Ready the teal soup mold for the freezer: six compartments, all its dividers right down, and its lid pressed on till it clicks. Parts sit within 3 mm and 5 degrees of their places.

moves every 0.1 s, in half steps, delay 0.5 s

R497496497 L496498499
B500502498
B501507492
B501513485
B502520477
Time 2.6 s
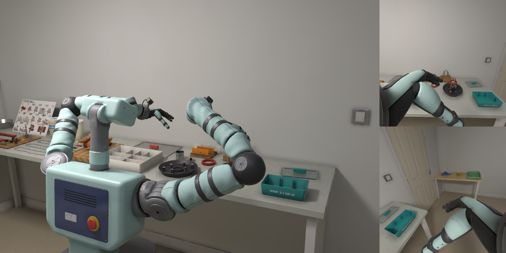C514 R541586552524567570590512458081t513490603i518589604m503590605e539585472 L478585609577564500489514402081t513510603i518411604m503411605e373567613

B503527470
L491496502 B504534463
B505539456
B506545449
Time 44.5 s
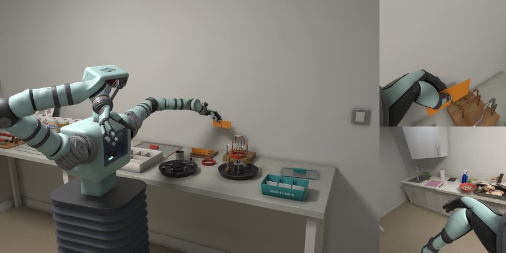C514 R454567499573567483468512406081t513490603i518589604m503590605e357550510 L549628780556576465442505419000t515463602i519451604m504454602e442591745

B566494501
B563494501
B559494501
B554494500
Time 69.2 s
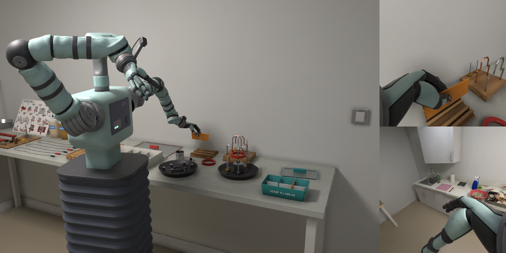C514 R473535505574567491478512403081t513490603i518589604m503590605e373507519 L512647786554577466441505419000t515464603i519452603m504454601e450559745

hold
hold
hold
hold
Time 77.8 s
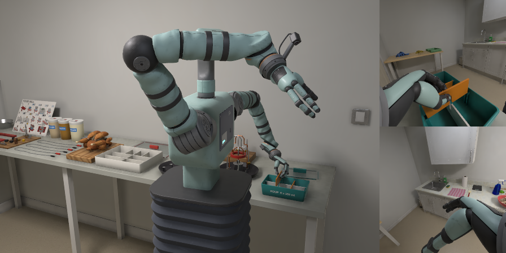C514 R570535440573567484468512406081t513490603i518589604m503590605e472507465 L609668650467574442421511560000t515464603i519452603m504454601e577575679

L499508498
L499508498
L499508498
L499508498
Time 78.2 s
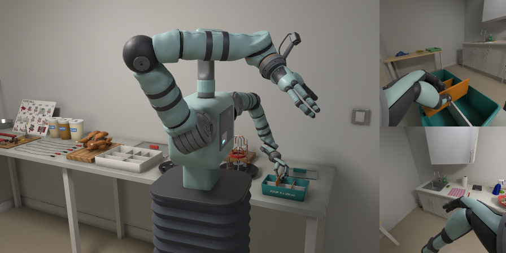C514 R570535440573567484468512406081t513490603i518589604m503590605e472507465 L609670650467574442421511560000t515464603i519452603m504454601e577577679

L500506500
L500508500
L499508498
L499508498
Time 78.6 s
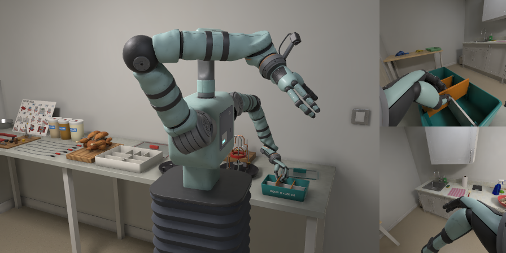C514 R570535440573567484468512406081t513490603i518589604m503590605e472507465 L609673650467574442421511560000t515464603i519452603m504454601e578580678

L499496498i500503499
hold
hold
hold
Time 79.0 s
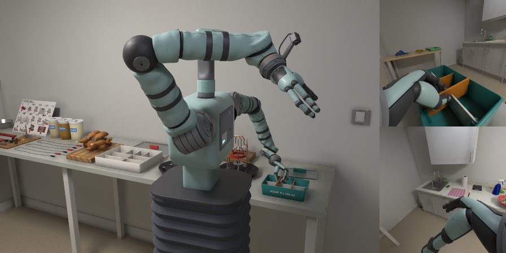C514 R570535440573567484468512406081t513490603i518589604m503590605e472507465 L609675650467574442421511560000t515464603i519452603m504454601e578582678

hold
hold
hold
L498500499
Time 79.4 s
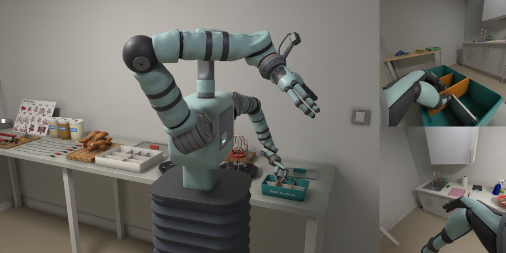C514 R570535440573567484468512406081t513490603i518589604m503590605e472507465 L609675650467574442421511560000t515464603i519452603m504454601e578582677

L498504499
L499506498
L499508498
L499512498
L499514498
L500496500
hold
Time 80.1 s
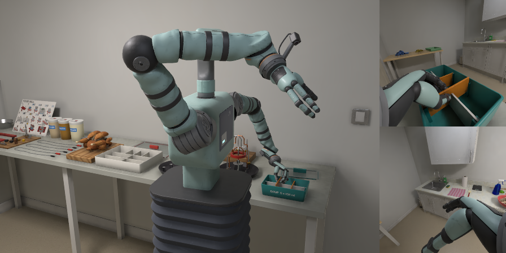C514 R570535440573567484468512406081t513490603i518589604m503590605e472507465 L609675650467574442421511560000t516464603i519452603m504454601e578582677

Li500503499
L499496498
hold
hold
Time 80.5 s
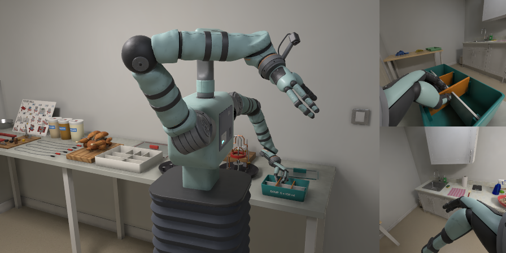C514 R569535440573567484468512406081t513490603i518589604m503590605e472507465 L609676650467574442421512560000t517464603i519452602m504454601e578584677

L497478497
L497460497
L499452498
L499452498
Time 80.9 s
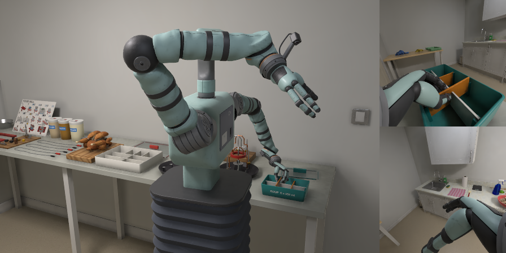C514 R570535440573567484468512406081t513490603i518589604m503590605e472507465 L609675650467574442421511560000t516464603i519452603m504454601e578583677

L499456498i499505498
L500464500
L500478500
Li500504499
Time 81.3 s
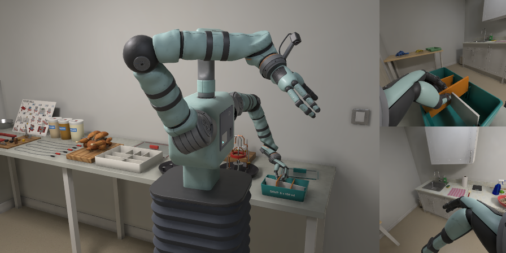C514 R570535441573567484468512406081t513490603i518589604m503590605e472507465 L609669650467575442421511560000t516464603i520450603m504454601e577576679

L499496498
hold
hold
hold
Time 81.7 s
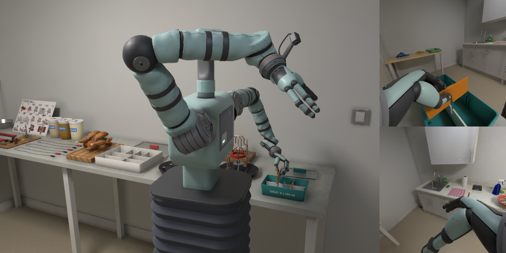C514 R570535440573567484468512406081t513490603i518589604m503590605e472507465 L609662650467575442421511560000t516463603i519450603m504454601e576570680

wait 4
L498500499
L496502499497502495500
L496504499496504491500
L496504499496504491500
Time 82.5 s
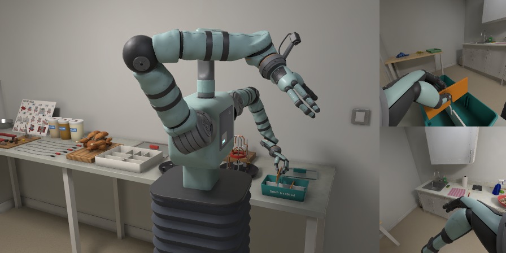C514 R570535440573567484468512406081t513490603i518589604m503590605e472507465 L609662650467575442421511560000t516463602i520450604m504454601e576569680

L496504499496504493500
L496504499
L499504498501502498500
L501506498
L501508498501500498500
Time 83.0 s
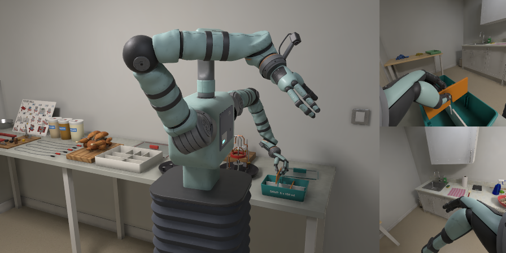C514 R570535440573567484468512406081t513490603i518589604m503590605e472507465 L609663650469575441422516561000t516463602i520450604m504454601e576572680

L499508498
L499508498
L498508499
L498508499
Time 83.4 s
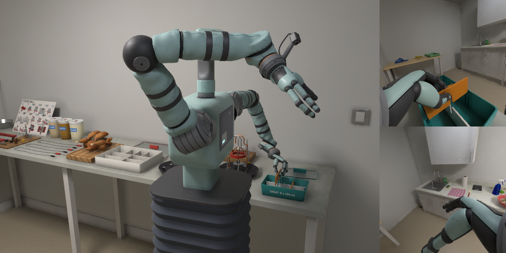C514 R570535440573567484468512406081t513490603i518589604m503590605e472507465 L608665650470575441424519562000t516463602i520450604m504454601e576573680

L499508498
L499508498
L500508500
L500508500
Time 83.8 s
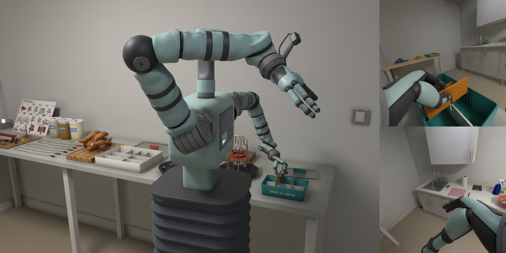C514 R570535440573567484468512406081t513490603i518589604m503590605e472507465 L608667650471575441424519562000t516463602i520450604m504454601e576576679

L499508498
L499508498
L498508499
L498508499
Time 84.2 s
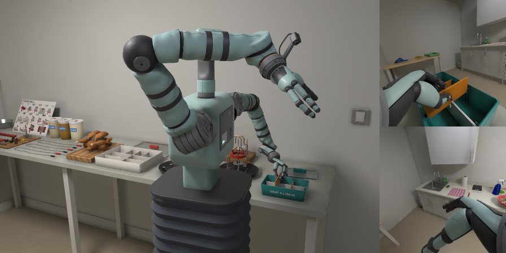C514 R570535440573567484468512406081t513490603i518589604m503590605e472507465 L608670650471575441424519562000t516463602i520450604m504454601e576578679

L498508499
L498508499
L498508499
L499496498i499503499
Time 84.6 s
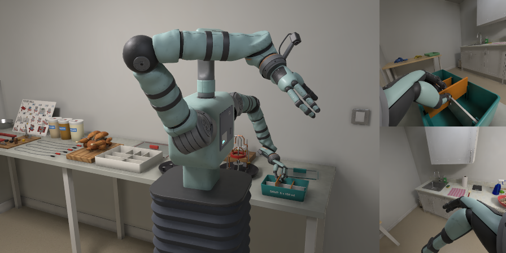C514 R570535440573567484468512406081t513490603i518589604m503590605e472507465 L608673650471575441424519562000t516463602i520450604m504454601e577582678

hold
hold
L500498500
hold
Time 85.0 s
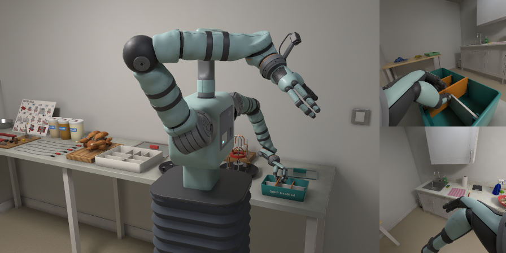C514 R570535440573567484468512406081t513490603i518589604m503590605e472507465 L609674650471575441424519562000t516463602i520450604m504454601e577583678

hold
hold
L498502499
L498506499
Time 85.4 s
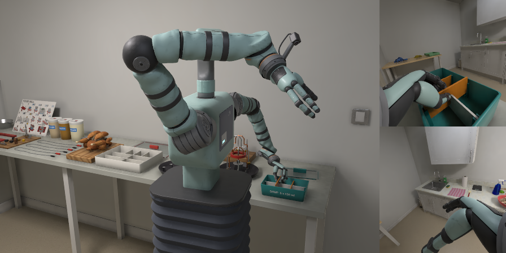C514 R570535440573567484468512406081t513490603i518589604m503590605e472507465 L608674650471575441424519562000t516463602i520449604m504454601e577583678

L499510498i500502499
L500498500
L500496500
hold
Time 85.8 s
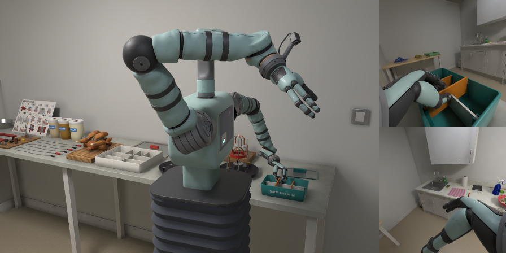C514 R570535440573567484468512406081t513490603i518589604m503590605e472507465 L608674650471575441424519562000t516463602i520449604m504454601e577583678

Li499503500
hold
hold
L499496498
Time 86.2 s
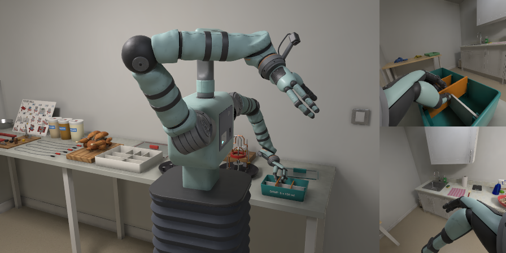C514 R569535440573567484468512406081t513490603i518589604m503590605e472507465 L608674650471575441424519562000t517462602i521448603m504454601e577583678

L499482498
L499468498
L500458500
L498456499
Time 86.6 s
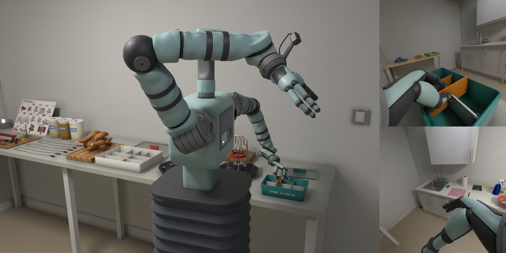C514 R570535440573567484468512406081t513490603i518589604m503590605e472507465 L608674650471575441424519562000t517462602i520448604m504454601e577583678

L499460498
L499466498
L499480498
hold
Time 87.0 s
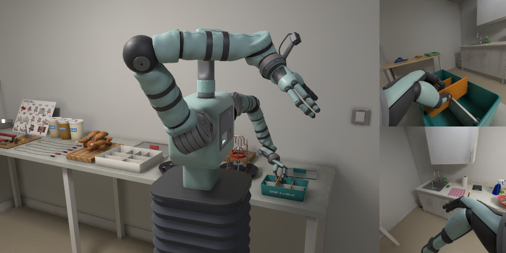C514 R570535441573567484468512406081t513490603i518589604m503590605e472507465 L608670650471575441424519562000t517462602i520448604m504454601e576577679

hold
hold
hold
hold
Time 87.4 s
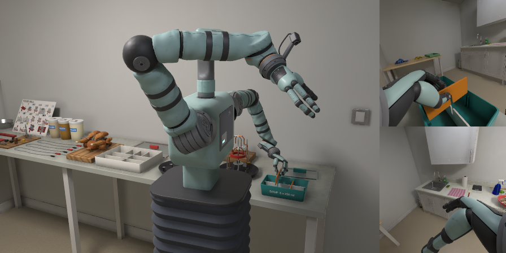C514 R570535440573567484468512406081t513490603i518589604m503590605e472507465 L608663650471575441424519562000t517462602i520448604m504454601e575571680

hold
L499498498497500497500
L501502498493502494500
L500504500494502492500
L498504499494500492500
L499504498496500493500
L501504498
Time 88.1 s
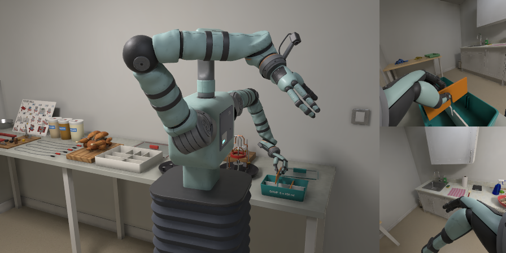C514 R570535440573567484468512406081t513490603i518589604m503590605e472507465 L608663650471575441424519562000t517462602i520448604m504454601e575571680

L501506498
L499508498500500500500
L499508498
L498508499
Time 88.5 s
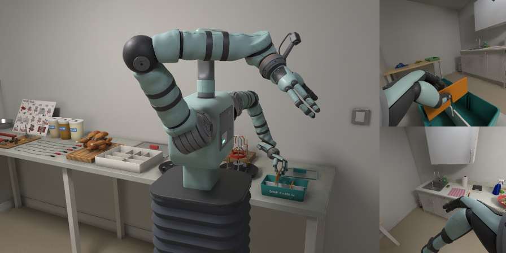C514 R570535440573567484468512406081t513490603i518589604m503590605e472507465 L608664650474574437426526562000t517462602i520448604m504454601e575575680

L500508500
L501508498
L499508498
L498508499
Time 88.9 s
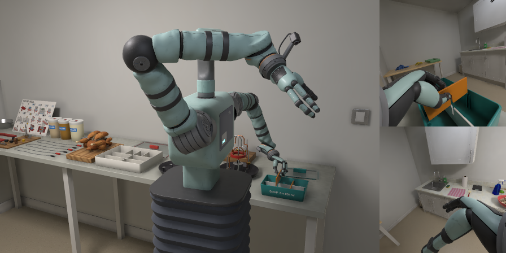C514 R570535440573567484468512406081t513490603i518589604m503590605e472507465 L608666650475574437426528562000t517462602i520448604m504454601e575577680

L499508498
L499508498
L500508500
L500508500
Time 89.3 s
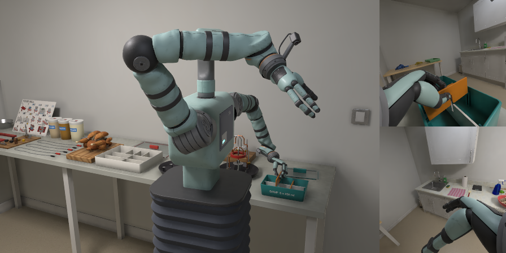C514 R570535440573567484468512406081t513490603i518589604m503590605e472507465 L609668650475573437426528562000t517462602i520448604m504454601e575580679

L499508498
L499508498
L501508498
L501508498
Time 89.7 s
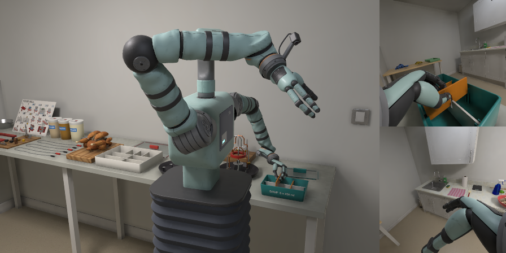C514 R570535440573567484468512406081t513490603i518589604m503590605e472507465 L608671650475573437426528562000t517462602i520448604m504454601e575583678

L501508498
L501496498
Li499503500
L501498498
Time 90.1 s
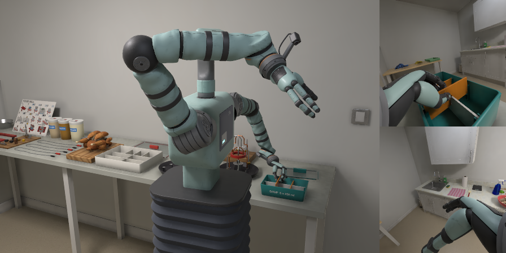C514 R570535440573567484468512406081t513490603i518589604m503590605e472507465 L608673650475573437426528562000t517462602i520448604m504454601e575585678

hold
Li500503499
hold
hold
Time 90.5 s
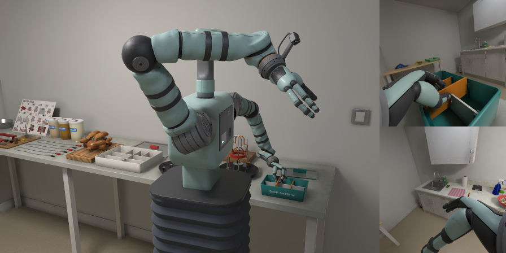C514 R569535440573567484468512406081t513490603i518589604m503590605e472507465 L608674650475573437426528562000t517462602i520448604m504454601e575586678

L501500498
L501504498
L499508498
L499512498i499502500
L502498499
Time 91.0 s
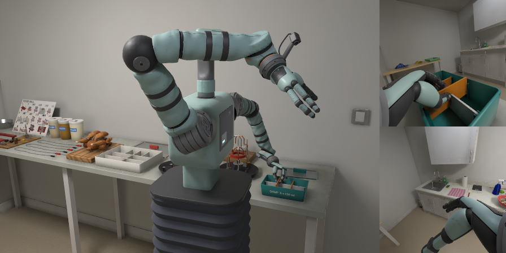C514 R570535440573567484468512406081t513490603i518589604m503590605e472507465 L608674650475573437426528562000t517462602i520448605m504454601e575586678

L501496498
hold
Li500503499
hold
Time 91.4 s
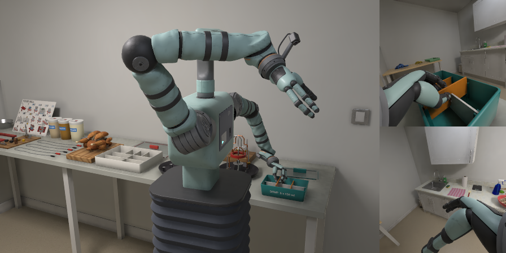C514 R569535440573567484468512406081t513490603i518589604m503590605e472507465 L608675650476573436427529562000t517462602i521447605m504454601e575587677

hold
L499482498
L499466498
L500458500
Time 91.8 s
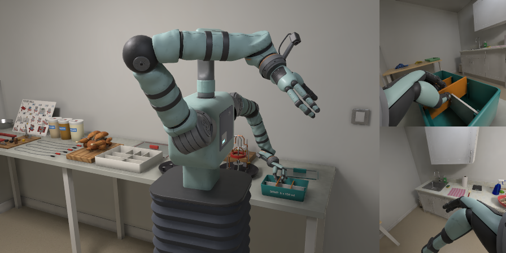C514 R570535440573567484468512406081t513490603i518589604m503590605e472507465 L608674650475573437426528562000t517462602i521447605m504454601e575586678

L498458499
L499460498
L499466498
L499480498
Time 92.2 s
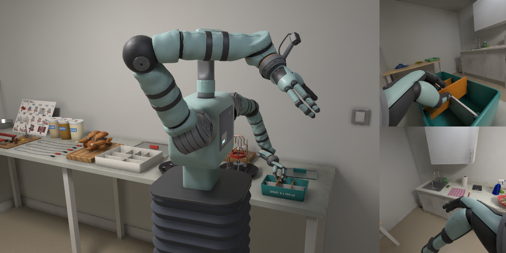C514 R570535440573567484468512406081t513490603i518589604m503590605e472507465 L608671650475574437426528562000t517462602i521447605m504454601e575583679

hold
L501496498
hold
hold
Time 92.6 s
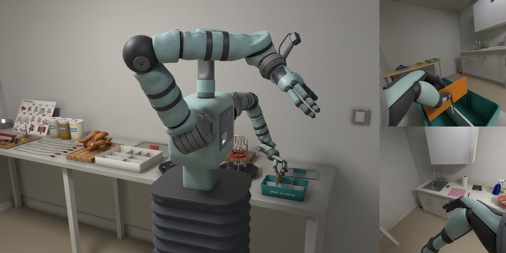C514 R570535440573567484468512406081t513490603i518589604m503590605e472507465 L608664650475574437426528562000t517462602i521447605m504454601e575576680

hold
L496500499499502498500
L494502500498502493500
L494504500496500491500
L496506501498500491500
L498508501500502494500
L498508499
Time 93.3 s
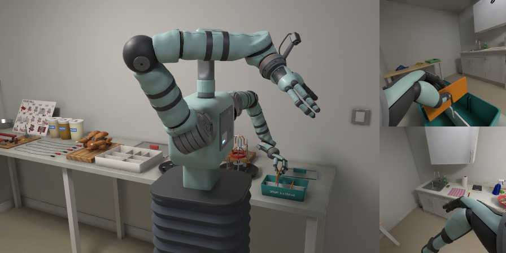C514 R570535440573567484468512406081t513490603i518589604m503590605e472507465 L608663650475574437426528562000t517462602i521447605m504454601e575574680

L499508498
L499508498
L499508498
L501508498
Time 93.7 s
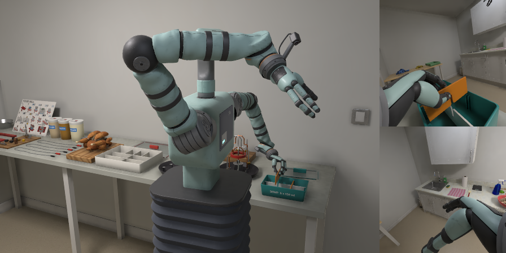C514 R570535440573567484468512406081t513490603i518589604m503590605e472507465 L608664650479574436429533562000t517462602i521447605m504454601e574577680

L501508498
L498494499
hold
hold
